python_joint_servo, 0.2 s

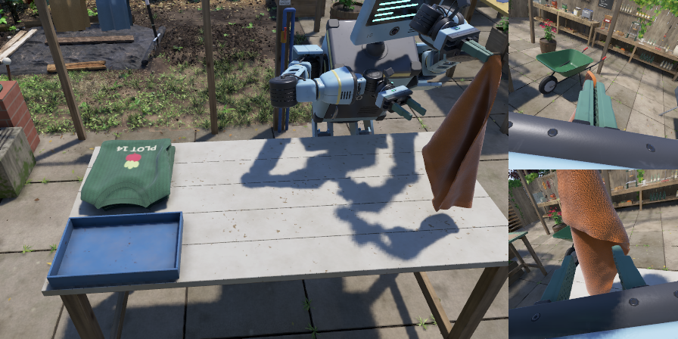R joints 135 28 -85 125 -160 73 86, 554 15 1112, 90 43 -8, 43 -90 0, 50. L joints 160 0 -84 53 36 -91 -115, 687 88 1359, 89 43 -14, 44 -90 0, 3. Torso joints 311. Base. Camera 1657 -567 1798, -78 5 -63, 7 100 0
right.servo_j([2.358, 0.488, -1.487, 2.186, -2.788, 1.274, 1.500])
right.gripper.move(0.050)
left.servo_j([2.786, 0.001, -1.465, 0.919, 0.633, -1.581, -2.012])
left.gripper.move(0.003)
torso.move(0.311)
base.move(0.000, 0.000, 0.000)

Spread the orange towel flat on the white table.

left.servo_j([2.786, 0.001, -1.465, 0.919, 0.632, -1.581, -2.014])
left.gripper.move(0.001)
